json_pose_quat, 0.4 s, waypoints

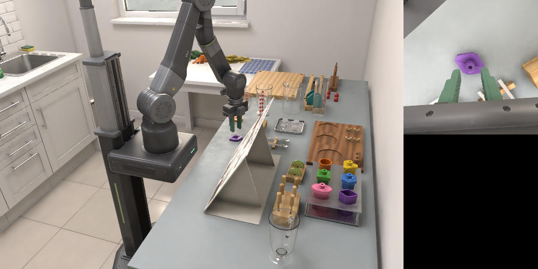R 303 255 912, 0 0 -100, 51 86 0, 31. Base. Camera 705 -1079 1685, -34 80 -50, 93 36 -6
{"arm": {"position": [0.303, 0.255, 0.912], "rotation": [0.001, -0.263, -0.965, -0.001], "gripper": 0.031}, "base": [0.000, 0.000, 0.000]}

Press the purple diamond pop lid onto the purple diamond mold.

{"arm": {"position": [0.303, 0.254, 0.900]}}
